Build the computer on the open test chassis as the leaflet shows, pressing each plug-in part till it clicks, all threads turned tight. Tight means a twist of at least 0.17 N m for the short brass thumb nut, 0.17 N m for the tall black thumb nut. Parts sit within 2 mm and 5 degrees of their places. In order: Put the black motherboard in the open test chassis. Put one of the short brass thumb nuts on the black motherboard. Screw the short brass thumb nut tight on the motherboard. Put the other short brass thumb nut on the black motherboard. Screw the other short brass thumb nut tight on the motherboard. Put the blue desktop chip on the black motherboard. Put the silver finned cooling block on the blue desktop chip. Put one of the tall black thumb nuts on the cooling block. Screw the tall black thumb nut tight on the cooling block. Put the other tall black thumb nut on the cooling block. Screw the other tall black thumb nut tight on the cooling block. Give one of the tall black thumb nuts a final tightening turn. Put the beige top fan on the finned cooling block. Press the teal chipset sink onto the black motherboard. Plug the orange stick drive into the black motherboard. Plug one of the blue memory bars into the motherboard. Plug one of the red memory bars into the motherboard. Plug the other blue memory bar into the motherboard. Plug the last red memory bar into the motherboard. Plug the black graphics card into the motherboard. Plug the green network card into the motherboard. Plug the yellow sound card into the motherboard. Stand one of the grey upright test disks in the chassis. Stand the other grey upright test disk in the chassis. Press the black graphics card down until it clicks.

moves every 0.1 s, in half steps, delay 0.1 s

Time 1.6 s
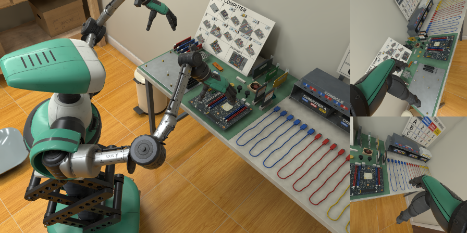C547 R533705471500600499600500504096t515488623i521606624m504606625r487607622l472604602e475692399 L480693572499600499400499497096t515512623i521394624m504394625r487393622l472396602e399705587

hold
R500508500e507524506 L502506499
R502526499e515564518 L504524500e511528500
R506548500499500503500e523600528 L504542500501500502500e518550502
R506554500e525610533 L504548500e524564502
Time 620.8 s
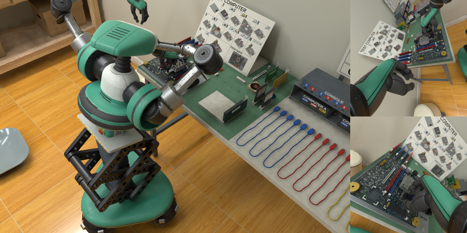C547 R486756580500600500579500561007t513533624i516564625m507545562r490543556l478542551e526686508 L448728646501600499406501534013t515467625i524439626m507439626r490459566l479461559e363683605

R499498498498534501500
hold
R501498497500504500500
hold
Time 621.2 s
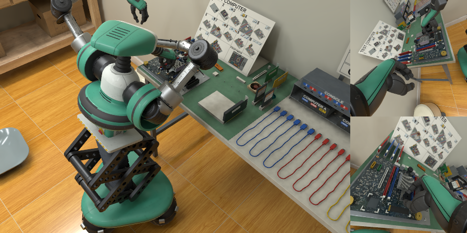C547 R486756580499600500589501545007t514532624i515564625m507545562r490543556l478542551e523684511 L448728646501600499406501534013t515467625i524439626m507439626r490459566l479461559e363683604

R499498498
R499498498500504500500
R499498498500524500500
R499498498498542501500
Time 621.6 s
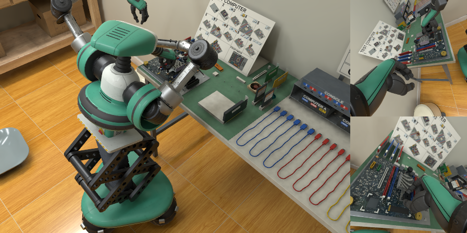C547 R486756580500600500590500543007t514533624i516564625m507545562r490543556l478542551e522684512 L448728646501600499406501534013t515467625i524439626m507439626r490459566l479461559e363683604

R497500499498534501500
R499500498500516500500
hold
R499498498
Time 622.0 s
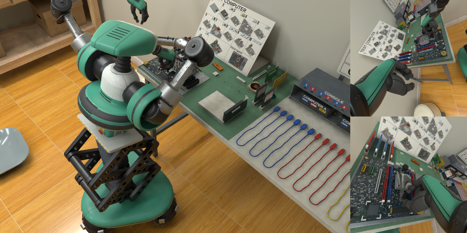C547 R486756580500600500597500525007t514533624i517564625m507545562r490543556l478542551e520684515 L448728646501600499406501534013t515467625i524439626m507439626r490459566l479461559e363683605

R499498498500504500500t512529487
R499500498498524501500
R499500498498542501500
R499500498500534500500
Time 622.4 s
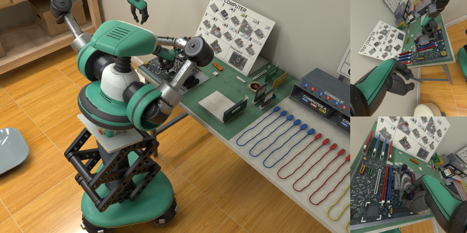C547 R486756580500600500599500511007t514533624i517564625m507545562r490543556l478542551e518684517 L448728646501600499406501534013t515467625i524439626m507439626r490459566l479461559e363683605

R499500498500516500500
hold
hold
R499500498500524500500t513530487e485498512
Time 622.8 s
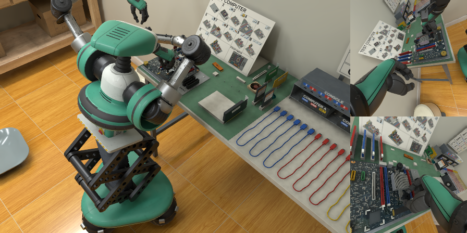C547 R486756580500600500600500505007t514533624i517564625m507545562r490543556l478542551e517685519 L448728646501600499406501534013t515467625i524439626m507439626r490459566l479461559e363683604

R499500498500544500500
R497500499500536500500
hold
hold
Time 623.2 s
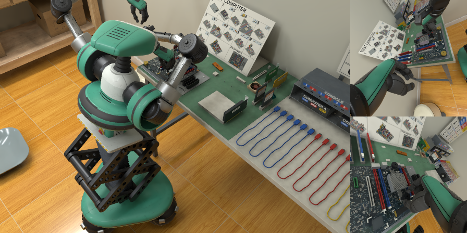C547 R486756580500600500599500484007t514533624i517564625m507545562r490543556l478542551e514685521 L448728646501600499406501534013t515467625i524439626m507439626r490459566l479461559e363684605

hold
Rt511523491i502480493
R499498498498502501500t504508498i500493498
Rt500499500i500501500
Rt500499500
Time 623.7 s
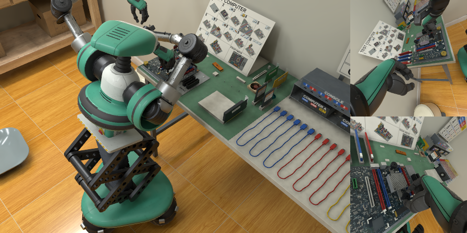C547 R486755580500600499599500484008t514532624i517565625m507545562r490543556l478542551e514685522 L448728646501600499406501534013t515467625i524439626m507439626r490459566l479461559e363684604

Rt501498500i500501500
Rt501498500i500501500
Rt501493500i500505500m500499502r500499501l500499501
Rt501493500i499507500m500499506r500499502
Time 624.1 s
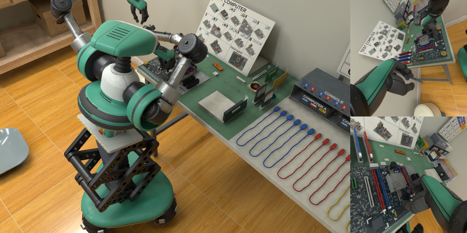C547 R486755579500600499599500484016t514527624i517569625m507544563r490542556l478541551e514685522 L448728646501600499406501534013t515467625i524439626m507439626r490459566l479461559e363684604

R500500500i498505500m499500507r500498506l501498505
Ri498501500m499500506r500499504l501499504
Ri499498500m500500506l500500504
R500494500r500498503l500499504
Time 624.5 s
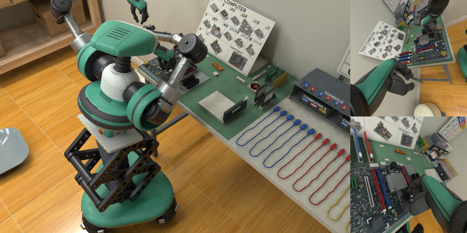C547 R486756579500600499599500484020t515523624i515572625m506544572r490541561l478540556e514685522 L448728646501600499406501534013t515467625i524439626m507439626r490459566l479461559e363684604

R500490500r500498503l500499504
R500484500m500500502r500499503l501499503
R500482500
R500480500r500501501e492482490
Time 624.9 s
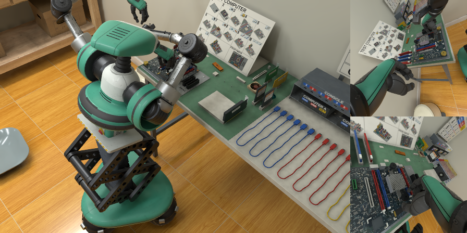C547 R486752580500600499599500484020t515523624i515571625m507544574r490539564l479539559e514684521 L448728646501600499406501534013t515467625i524439626m507439626r490459566l479461559e363684604

R500476500500498500500r500501501e489476487
R501466502500490500500r500501501e488468479
R503458503500480500500e496472474
R509470507502462499500r500500501e514486469
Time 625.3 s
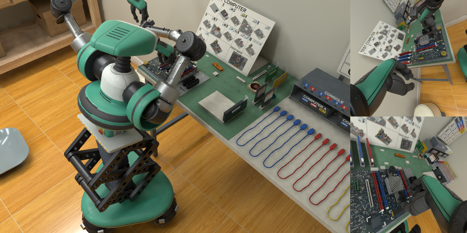C547 R486746580500600499600500490020t515523624i515571625m507544574r490540565l479539560e511679517 L448728646501600499406501534013t515467625i524439626m507439626r490459566l479461559e363683605

R515486511502446499500e535504468
R520496514500436500500e549516465
R518496514500430500500
R518498514502428499500
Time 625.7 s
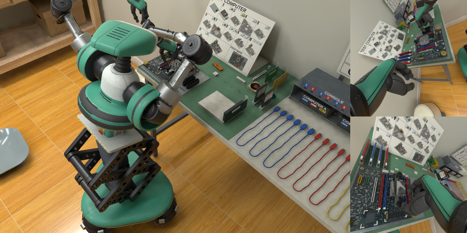C547 R490745583500600499592501539020t515523624i515571625m507544574r490540566l479539560e520681510 L448728646501600499406501534013t515467625i524439626m507439626r490459566l479461559e363684605

R518496514502430499500
R518498514502430499500
R518498514502430499500e547530450
R520498514500430500500e543534454
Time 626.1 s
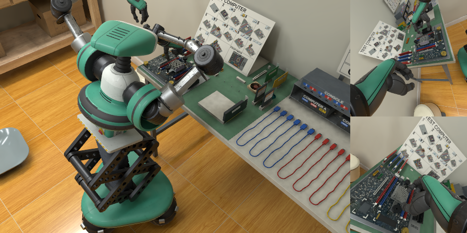C547 R493744586500600500566500575020t515523624i515571625m507544574r490540566l479539560e530687500 L448728646501600499406501534013t515467625i524439626m507439626r490459566l479461559e363684605

R520496514500430500500e541540457
R519498516500428500500e540548464
R519498516503428501500e535548468
R521498516501430502500
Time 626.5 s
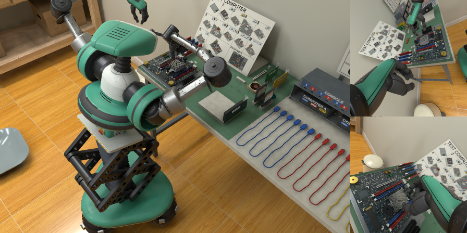C547 R497744589500600499521501598020t515523624i515571625m507544574r490540566l479539560e538695493 L448728646501600499406501534013t515467625i524439626m507439626r490459566l479461559e363684605

R520498514500430500500
R518500514500428500500
R519498516500428500500
R521498516500428500500
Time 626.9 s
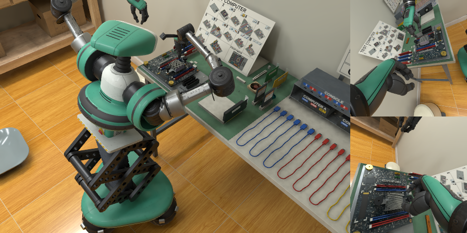C547 R501744592500600499471501596020t515523624i515571625m507544574r490540566l479539560e542706493 L448728646501600499406501534013t515467625i524439626m507439626r490459566l479461559e363683605

R518498514500428500500e502544533
R518500514501428502500e495536543
R518498514500428500500e487528552
R516498515502428499500e480524561
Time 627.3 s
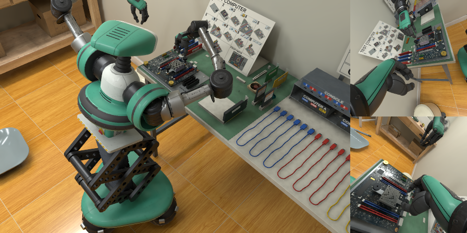C547 R505743596500600499424501565020t515523624i515571625m507544574r490540566l479539560e541713502 L448728646501600499406501534013t515467625i524439626m507439626r490459566l479461559e363683604

R516500515500430500500e472518568
R516498515500434500500e465508571
R514502514500440500500e462498563
R510520509500454500500e470500545
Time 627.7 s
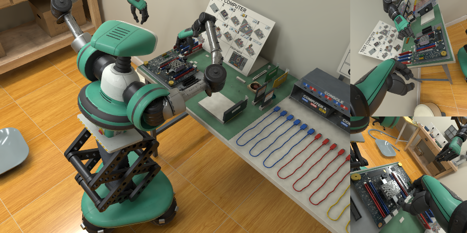C547 R508743599499600499404499529020t515523624i515571625m507544574r490540566l479539560e535716515 L448728646501600499406501534013t515467625i524439626m507439626r490459566l479461559e363683604

R507536506499472498500
R504536500501488497500
R502528499
R502514499500500500500
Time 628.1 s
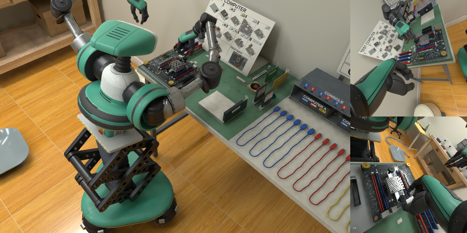C547 R509750599500600499401500517020t515523624i515571625m507544574r490540566l479539560e533718518 L448728646501600499406501534013t515467625i524439626m507439626r490459566l479461559e363683605

hold
hold
hold
hold
R497510499
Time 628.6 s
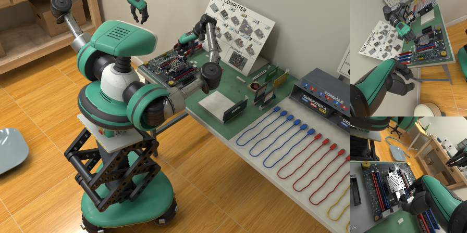C547 R509750600500600499401500516020t515523624i515571625m507544574r490540566l479539560e533719519 L448728646501600499406501534013t515467625i524439626m507439626r490459566l479461559e363683605

R495522498502500499500
R496524500
R500516500
R500510500
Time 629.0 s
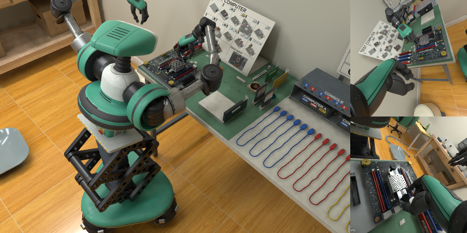C547 R508755599500600500401500516020t515523624i515571625m507544574r490540566l479539560e534721518 L448728646501600499406501534013t515467625i524439626m507439626r490459566l479461559e363683605

R499506498
hold
R500500500
hold
Rt500504500i500495500
hold
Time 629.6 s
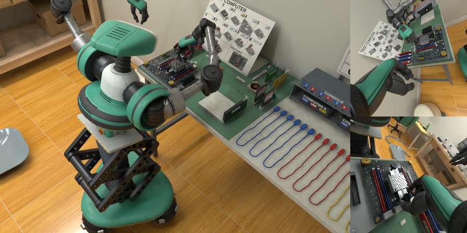C547 R508756599500600500401500516020t515523624i515571625m507544574r490540566l479539560e534721518 L448728646501600499406501534013t515467625i524439626m507439626r490459566l479461559e363683605

Rt500504500i500495500
Rt500503500i500495500
Rt500503500i500495500
Rt500503500i500495500
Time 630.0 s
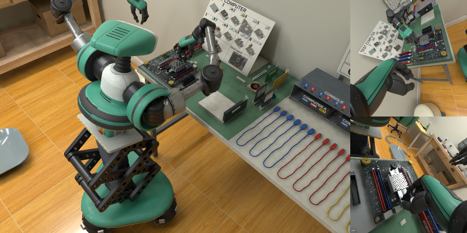C547 R508755599500600500401500516011t515528624i515564626m507544574r490540566l479539560e534721518 L448728646501600499406501534013t515467625i524439626m507439626r490459566l479461559e363683605

Rt500504499i501494498
Rt501516495i503483494m500500497r500501498l500501498
Rt503526490i505473488r500500497l501500497
Rt503529489i505471487m500500497l501500497
Ri505471487m500500497r500500497l501500497
Rm500500497r500500497
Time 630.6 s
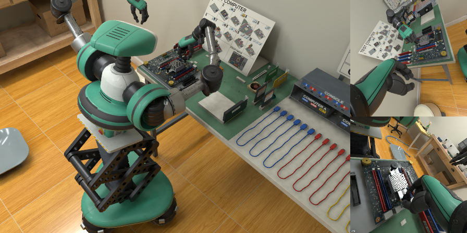C547 R508756599500600500401500516008t516530624i516562625m507544571r490540563l479539556e534721518 L448728646501600499406501534013t515467625i524439626m507439626r490459566l479461559e363683605

Rm500500497r500500497l500500498
Rm500500497r500500497l500500498
hold
R500498500500506500500m500500497r500501497l500501498
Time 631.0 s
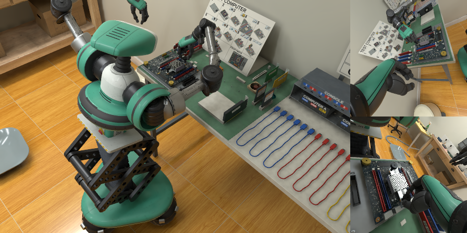C547 R508756599500600500401500517008t516530624i516562625m507544567r491540559l479539554e534721518 L448728646501600499406501534013t515467625i524439626m507439626r490459566l479461559e363683605

R500498500500514500500
R502498499500528500500t503528488m500500497l500501498e516492475
R503498501499544498500r499501499
R503498501500556500500
